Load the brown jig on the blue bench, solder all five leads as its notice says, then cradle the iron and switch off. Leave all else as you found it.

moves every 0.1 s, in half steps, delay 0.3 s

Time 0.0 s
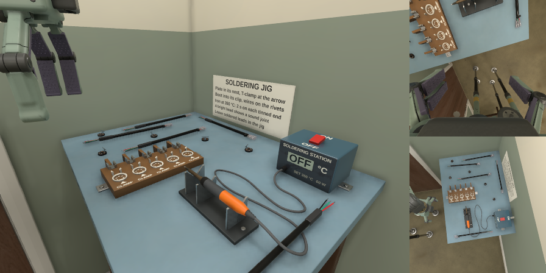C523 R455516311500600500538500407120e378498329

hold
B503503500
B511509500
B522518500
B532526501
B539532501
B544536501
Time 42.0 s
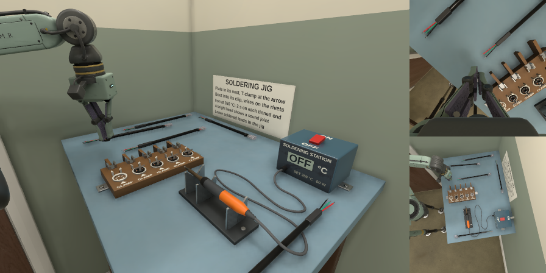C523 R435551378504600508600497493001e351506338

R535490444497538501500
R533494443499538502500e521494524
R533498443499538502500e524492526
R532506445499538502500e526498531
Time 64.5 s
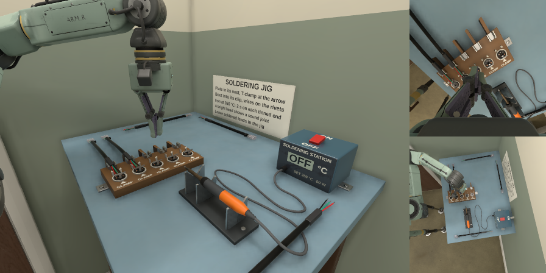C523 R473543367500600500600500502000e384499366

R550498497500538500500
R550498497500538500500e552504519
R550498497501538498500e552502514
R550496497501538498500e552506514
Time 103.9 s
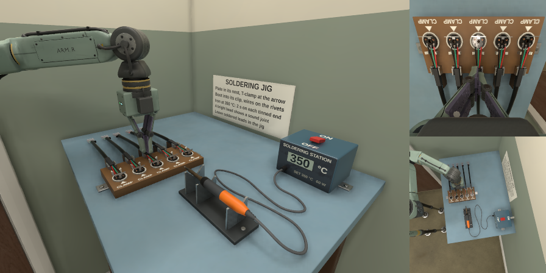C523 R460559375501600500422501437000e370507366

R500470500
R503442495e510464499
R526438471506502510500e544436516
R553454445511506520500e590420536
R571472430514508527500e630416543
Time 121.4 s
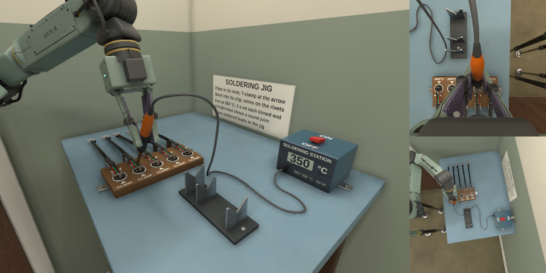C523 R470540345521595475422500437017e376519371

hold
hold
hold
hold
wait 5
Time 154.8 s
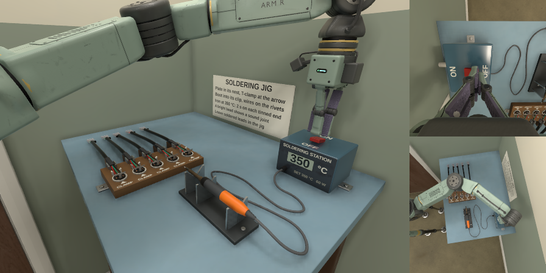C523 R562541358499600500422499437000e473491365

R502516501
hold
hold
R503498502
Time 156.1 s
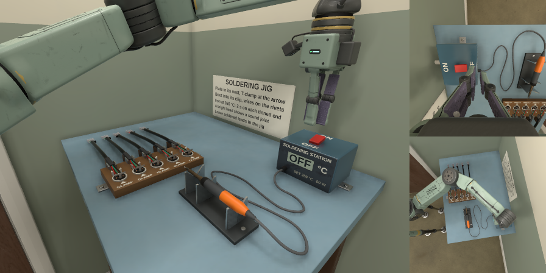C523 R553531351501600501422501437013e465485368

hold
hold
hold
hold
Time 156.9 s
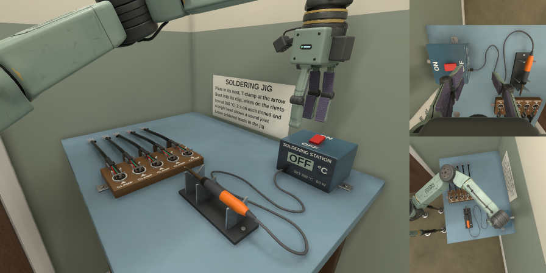C523 R549530347500600500422500437060e462484369

hold
hold
hold
hold
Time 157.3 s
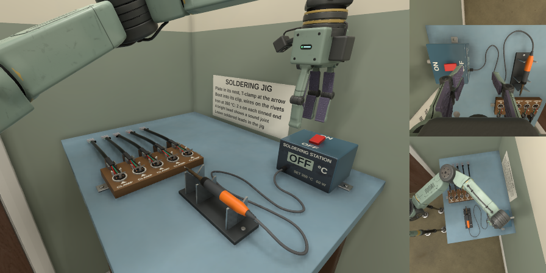C523 R549530347500600500422500437060e462484369

hold
hold
hold
hold
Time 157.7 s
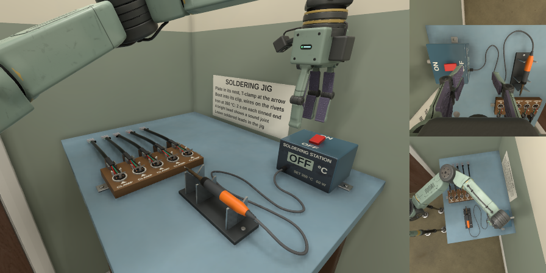C523 R549530347500600500422500437060e462484369

done
